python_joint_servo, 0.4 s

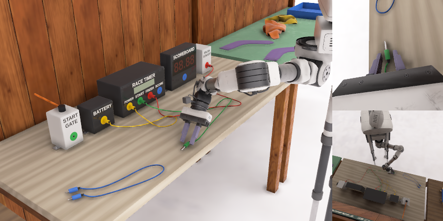R joints -61 105 112 126 120 96 -140, 668 167 21, 21 65 -73, 95 -31 0, 31. Torso joints 587. Base. Camera 400 1401 781, 24 -86 -45, -97 -25 -4
arm.servo_j([-1.064, 1.824, 1.960, 2.200, 2.101, 1.674, -2.444])
arm.gripper.move(0.031)
torso.move(0.587)
base.move(0.000, 0.000, 0.000)

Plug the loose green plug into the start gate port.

arm.servo_j([-1.064, 1.811, 1.977, 2.193, 2.122, 1.663, -2.448])
